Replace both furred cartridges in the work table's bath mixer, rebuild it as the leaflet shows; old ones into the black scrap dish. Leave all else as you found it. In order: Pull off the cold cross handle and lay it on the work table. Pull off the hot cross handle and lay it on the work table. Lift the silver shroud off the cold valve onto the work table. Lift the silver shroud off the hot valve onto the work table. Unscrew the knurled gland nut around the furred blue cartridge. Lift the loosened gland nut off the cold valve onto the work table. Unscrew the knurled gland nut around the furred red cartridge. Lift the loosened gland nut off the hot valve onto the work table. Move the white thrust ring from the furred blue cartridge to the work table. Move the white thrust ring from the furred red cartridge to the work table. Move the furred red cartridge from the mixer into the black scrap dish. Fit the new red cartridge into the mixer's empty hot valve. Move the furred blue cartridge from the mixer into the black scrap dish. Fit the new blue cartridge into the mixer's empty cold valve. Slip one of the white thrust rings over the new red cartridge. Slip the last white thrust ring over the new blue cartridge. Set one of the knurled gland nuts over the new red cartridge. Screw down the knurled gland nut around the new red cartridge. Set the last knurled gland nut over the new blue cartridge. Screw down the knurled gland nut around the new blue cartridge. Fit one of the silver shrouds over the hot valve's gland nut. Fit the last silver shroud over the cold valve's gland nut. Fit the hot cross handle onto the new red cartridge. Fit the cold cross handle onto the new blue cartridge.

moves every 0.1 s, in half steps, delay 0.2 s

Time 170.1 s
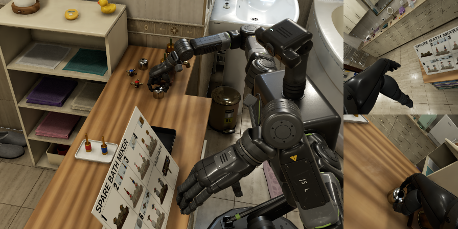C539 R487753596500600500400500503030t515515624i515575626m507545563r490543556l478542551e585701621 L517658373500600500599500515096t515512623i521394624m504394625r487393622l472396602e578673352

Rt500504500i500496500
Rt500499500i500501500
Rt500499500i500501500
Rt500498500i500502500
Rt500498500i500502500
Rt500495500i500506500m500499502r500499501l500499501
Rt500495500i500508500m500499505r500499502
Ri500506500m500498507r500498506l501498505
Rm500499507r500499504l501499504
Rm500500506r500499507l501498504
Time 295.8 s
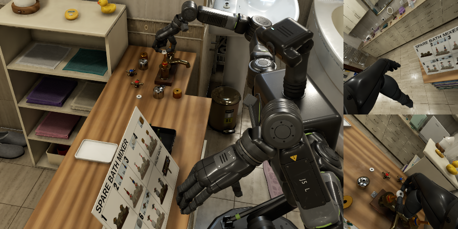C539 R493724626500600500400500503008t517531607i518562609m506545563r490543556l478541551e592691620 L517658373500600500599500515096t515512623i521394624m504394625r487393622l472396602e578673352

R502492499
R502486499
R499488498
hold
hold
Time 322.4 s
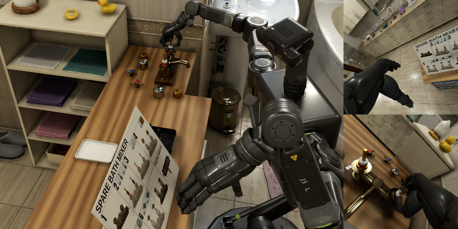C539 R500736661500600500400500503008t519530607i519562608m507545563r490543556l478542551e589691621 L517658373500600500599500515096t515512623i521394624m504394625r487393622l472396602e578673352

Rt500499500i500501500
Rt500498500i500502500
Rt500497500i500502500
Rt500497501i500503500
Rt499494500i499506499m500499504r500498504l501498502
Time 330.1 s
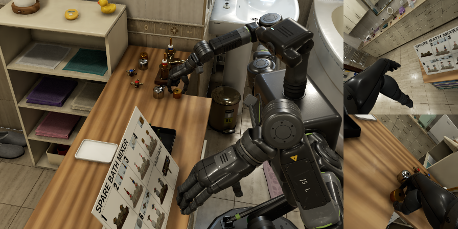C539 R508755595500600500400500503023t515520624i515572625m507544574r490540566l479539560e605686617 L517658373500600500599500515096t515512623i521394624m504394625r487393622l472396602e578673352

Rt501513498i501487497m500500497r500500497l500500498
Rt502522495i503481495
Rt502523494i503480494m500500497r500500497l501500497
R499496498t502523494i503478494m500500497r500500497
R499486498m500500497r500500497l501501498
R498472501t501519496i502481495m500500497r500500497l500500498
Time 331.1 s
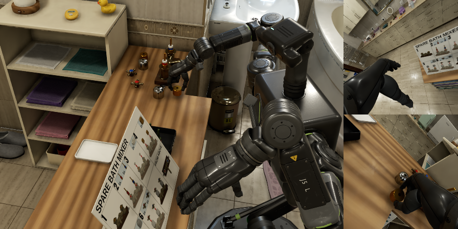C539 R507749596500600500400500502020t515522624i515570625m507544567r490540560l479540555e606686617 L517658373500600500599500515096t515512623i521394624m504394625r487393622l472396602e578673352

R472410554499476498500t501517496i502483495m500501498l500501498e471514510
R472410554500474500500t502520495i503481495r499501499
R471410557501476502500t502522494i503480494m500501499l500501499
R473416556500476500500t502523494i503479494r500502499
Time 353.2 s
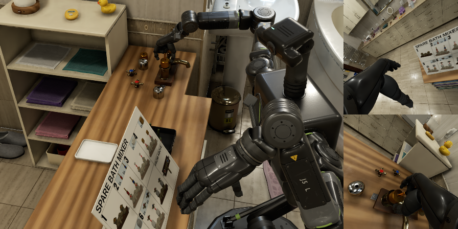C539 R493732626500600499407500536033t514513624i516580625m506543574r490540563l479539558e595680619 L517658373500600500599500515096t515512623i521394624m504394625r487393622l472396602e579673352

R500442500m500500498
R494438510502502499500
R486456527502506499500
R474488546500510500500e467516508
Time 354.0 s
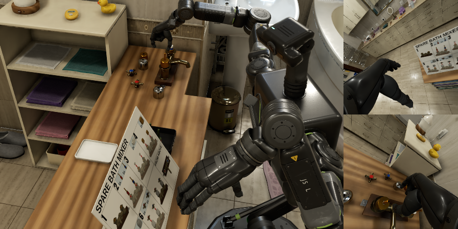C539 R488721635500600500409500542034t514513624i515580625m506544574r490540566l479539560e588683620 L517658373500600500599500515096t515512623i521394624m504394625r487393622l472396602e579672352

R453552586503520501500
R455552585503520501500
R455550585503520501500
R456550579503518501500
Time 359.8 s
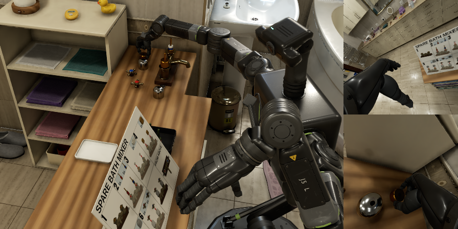C539 R467755674500600500425500566019t515522624i516569625m506543571r490540563l479539557e551702615 L517658373500600500599500515096t515512623i521394624m504394625r487393622l472396602e579673352

R518446492501486502500m500500497r500500497l500500498
R530438487500474500500
R535440484500466500500m500500497r500501498l500501498
R539446484500464500500
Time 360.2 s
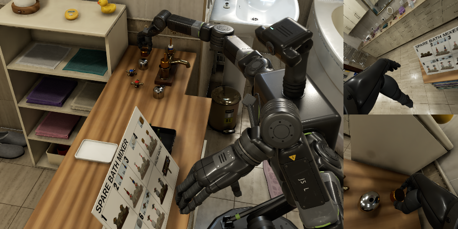C539 R469747673500600501421499561019t515522624i514569625m506543567r491540559l479539554e554699617 L516658373500600500599500515096t515512623i521394624m504394625r487393622l472396602e578673352

R539450484498464501500
R538450482498462501500m500501498r499501499l500501499
R538448482500462500500
R538448482500462500500
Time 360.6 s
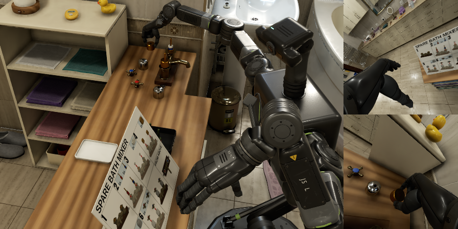C539 R477736669499600501408499539019t515522624i514569625m506543564r491541558l479540552e564693619 L517658373500600500599500515096t515512623i521394624m504394625r487393622l472396602e579673352

R538448482499462498500m500501499r500501499l500501499
R538448482499464498500
R538450482498464501500
R538450482498464501500
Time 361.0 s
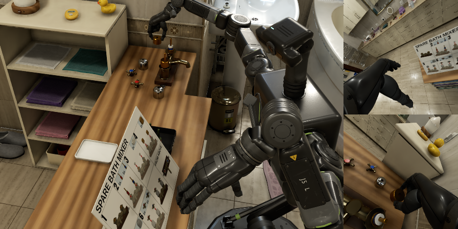C539 R485726666500600501401500512020t515522624i514569625m506545563r490542556l478541551e570689620 L517658373500600500599500515096t515512623i521394624m504394625r487393622l472396602e579673352

R538450482499464498500
R538452482499462498500
R536458483500464500500
R534472482500466500500
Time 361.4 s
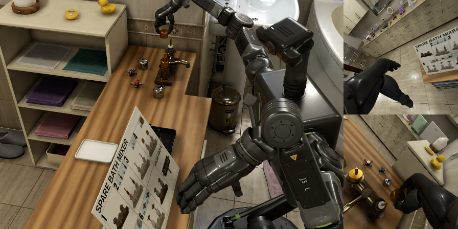C539 R493716663500600500401500485020t515522624i514569625m506545562r490542556l478542551e572688620 L517658374500600500599500515096t515512623i521394624m504394625r487393622l472396602e578673352

R529494485499472498500
R519518489499480498500
R510540494
R505546497
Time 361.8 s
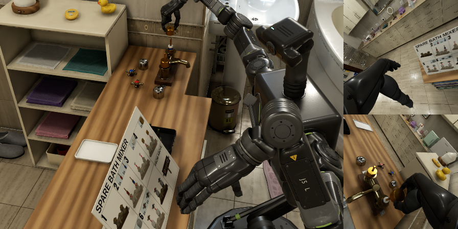C539 R499712660499600500407499463020t515522624i514569625m506545562r490542556l478542551e571689620 L517658373500600500599500515096t515512623i521394624m504394625r487393622l472396602e578673352

R502538499500500500500
R501522497
R501508497
Rt501523493r500501499
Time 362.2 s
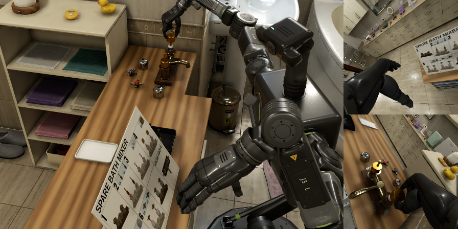C539 R500721660500600500408500461020t515522624i514569625m506545562r490542556l478542551e575687621 L517658374500600500599500515096t515512623i521394624m504394625r487393622l472396602e579673352

hold
hold
hold
hold
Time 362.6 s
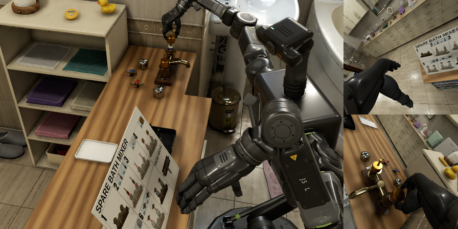C539 R500722660500600500408500461020t515522624i514569625m506545562r490543556l478542551e576687621 L517658373500600500599500515096t515512623i521394624m504394625r487393622l472396602e579673352

hold
R499498498
R498502497
R498506497
R499506498
R500504500
R499504498
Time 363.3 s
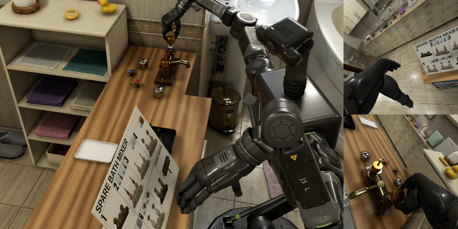C539 R500723660500600500408500461020t515522624i514569625m506545562r490543555l478542551e576687621 L517658373500600500599500515096t515512623i521394624m504394625r487393622l472396602e579673352

R501504497
R501504497
R501504497
R501506497
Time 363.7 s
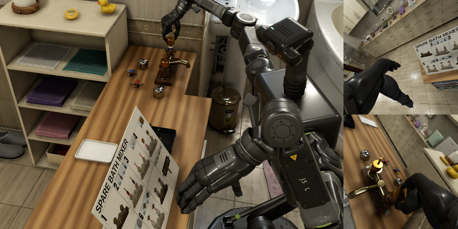C539 R500725660500600500408500461020t515522624i514569625m506545562r490543555l478542551e576687621 L517658374500600500599500515096t515512623i521394624m504394625r487393622l472396602e579673352

R501508497
R499508498
R499508498
R501508497
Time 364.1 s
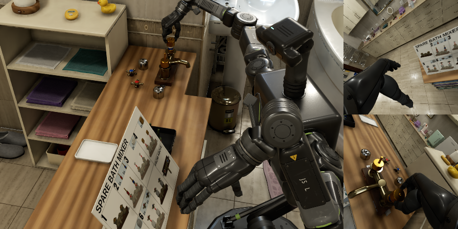C539 R500727660500600500408500461020t515522624i514569625m506545562r490543555l478542551e577687621 L517658373500600500599500515096t515512623i521394624m504394625r487393622l472396602e579673352

R502508499
R499506498
R499508498
R501510497
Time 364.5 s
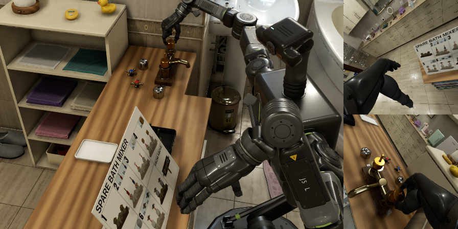C539 R500729660500600500408500461020t515522624i514569625m506545562r490543555l478542551e577687621 L517658373500600500599500515096t515512623i521394624m504394625r487393622l472396602e579673352

R501508497
R501504497
R501496497
R499496498
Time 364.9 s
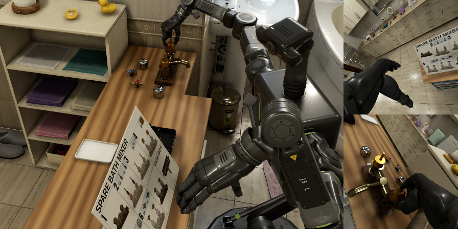C539 R500731660500600500408500461020t515523624i514569625m506545562r490543555l478542551e577687621 L517658373500600500599500515096t515512623i521394624m504394625r487393622l472396602e579673352

hold
hold
hold
hold
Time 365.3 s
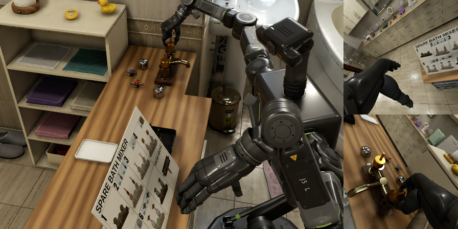C539 R500731660500600500408500461020t514522624i514569625m506545562r490543555l478542551e577688621 L517658373500600500599500515096t515512623i521394624m504394625r487393622l472396602e579673352

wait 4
R499502498
R499504498
R501506497
hold
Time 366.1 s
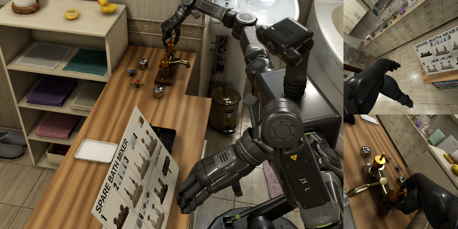C539 R500731660500600500408500461020t514523624i514569625m506545562r490543555l478542551e577688621 L517658373500600500599500515096t515512623i521394624m504394625r487393622l472396602e579673352

R500498500
hold
hold
hold
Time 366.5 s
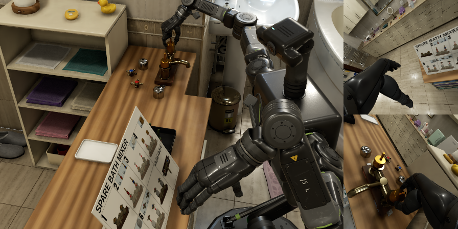C539 R500731660500600500408500461020t514523624i514569625m506545562r490543555l478542551e577688621 L517658373500600500599500515096t515512623i521394624m504394625r487393622l472396602e579673352

hold
hold
hold
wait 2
R499500498
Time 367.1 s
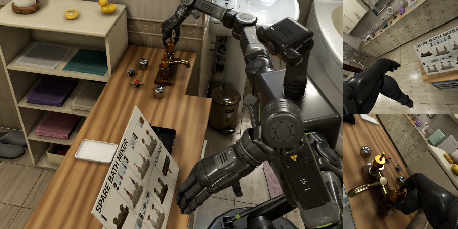C539 R500731660500600500408500461020t514523624i514569625m506545562r490543555l478542551e577688621 L517658373500600500599500515096t515512623i521394624m504394625r487393622l472396602e579673352

R499504498
R499506498
R501506497
R500508500
R498498501
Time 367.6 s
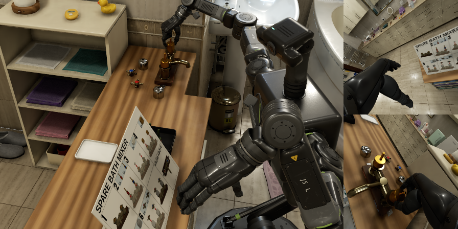C539 R500732660499600500408500461019t514523624i514569625m506545562r490543555l478542551e577688621 L517658373500600500599500515096t515512623i521394624m504394625r487393622l472396602e579673352

R499498498t504522494
R499500498
hold
hold
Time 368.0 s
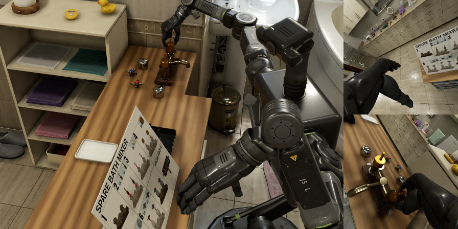C539 R500732660500600500408500461019t514523624i514569625m506545562r490543555l478542551e577688621 L517658373500600500599500515096t515512623i521394624m504394625r487393622l472396602e579673352

hold
R499500498500514500500
R501500497500528500500
R502500499500536500500
R502500499500536500500
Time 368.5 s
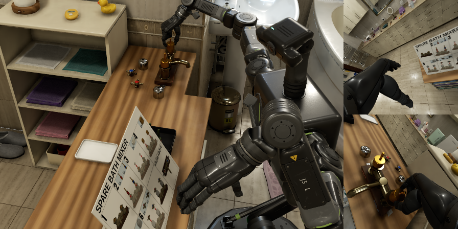C539 R500732660500600500407500464019t514523624i514569625m506545562r490543555l478542551e578687621 L517658373500600500599500515096t515512623i521394624m504394625r487393622l472396602e578673352

R501500497500536500500
R501500497501536502500
R499496498501536502500
R499494498499534503500
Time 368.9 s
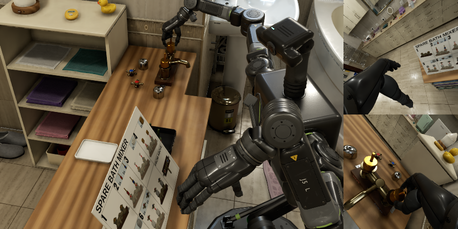C539 R500732660501600500401501489020t515523624i514569625m506545562r490543555l478542551e586683620 L517658373500600500599500515096t515512623i521394624m504394625r487393622l472396602e578673352

R499494498500522500500
R499494498500508500500
hold
hold
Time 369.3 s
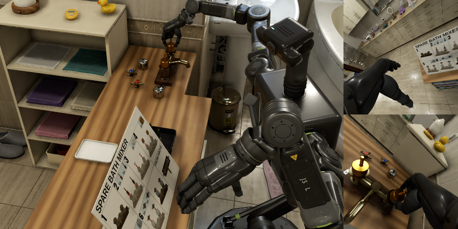C539 R500732660500600500401500511020t515522624i514569625m506545562r490543555l478542551e590679619 L517658374500600500599500515096t515512623i521394624m504394625r487393622l472396602e578673352

Rt502518496i503484496
Rt501506499i501494499
Rt500499500i500501500
Rt500499500
Rt500499500i500502500
Rt500499500i500502500
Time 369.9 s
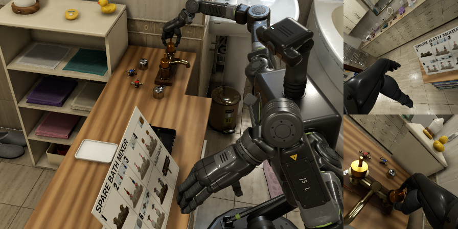C539 R500732660499600500401499512023t515520624i515570625m506545562r490543555l478542551e590679619 L517658374500600500599500515096t515512623i521394624m504394625r487393622l472396602e578673352

Rt500496500i500506500m500499502r500499501l500499501
Rt500490500i500511500m500499506r500499502
Rt500490500i500512500r500499505l500499504
Rm500500506r500499504
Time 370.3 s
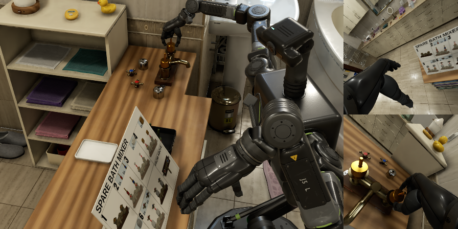C539 R500732660499600500401499512028t515517624i515575625m506544564r490542556l478541551e590679619 L517658373500600500599500515096t515512623i521394624m504394625r487393622l472396602e579673352

Rm500500506r500499506l501499506
Rm500500505r500499505
R497500502r500499505l501499504
R486502520r500500502
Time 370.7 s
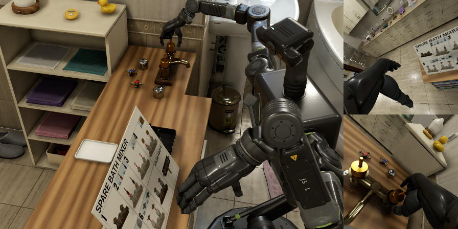C539 R500732660500600500401500512041t515508624i515585625m506544572r490541563l478540557e590679619 L517658373500600500599500515096t515512623i521394624m504394625r487393622l472396602e579673352

R474506534m500500501r500500501
R467508519
R470506497
R485500479
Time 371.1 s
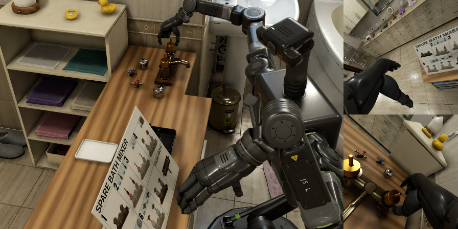C539 R497733665500600500401500512042t515508624i515585625m506544574r490540566l479539559e585681620 L517658373500600500599500515096t515512623i521394624m504394625r487393622l472396602e579673352

R497498467t502504500
R495498464t506506501
R487498463t508508501
R475498470t510511501
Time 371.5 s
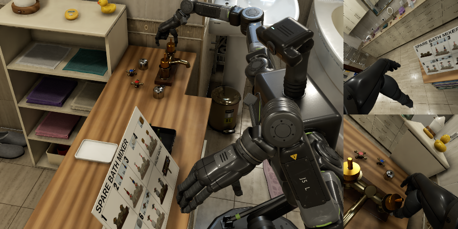C539 R495734662500600500401500512047t508502623i515585625m506544574r490540566l479539559e584682620 L517658374500600500599500515096t515512623i521394624m504394625r487393622l472396602e578673352

R466498478t509514501
R460500491t505517501
R465500507t500517500
R473500521
